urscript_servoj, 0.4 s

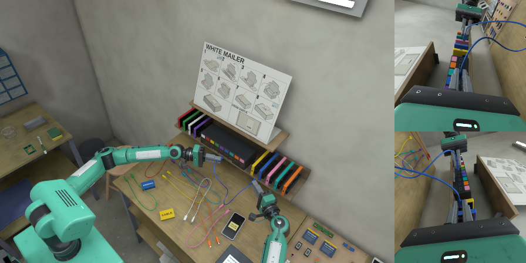R joints 59 50 -50 82 -35 41 -163, 750 -236 264, 46 89 0, 0 0 100, 11. L joints 68 29 -65 87 110 -15 51, 748 -31 269, 48 -88 1, 1 0 -100, 8. Torso joints 525. Base. Camera 72 -541 1256, 52 50 -69, 69 -73 -1
servoj([1.0349, 0.8709, -0.8744, 1.4332, -0.6142, 0.7148, -2.8373]) # right
rq_move(229) # right
servoj([1.1927, 0.5062, -1.1420, 1.5244, 1.9174, -0.2600, 0.8824]) # left
rq_move(237) # left
set_torso([0.525])
set_base([0.000, 0.000, 0.0000])

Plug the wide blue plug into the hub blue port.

servoj([1.0456, 0.8564, -0.8779, 1.4099, -0.6201, 0.7223, -2.8369]) # right
rq_move(255) # right
servoj([1.1815, 0.4905, -1.1176, 1.4997, 1.9291, -0.2798, 0.8538]) # left
rq_move(255) # left
set_base([0.000, 0.000, -0.0001])
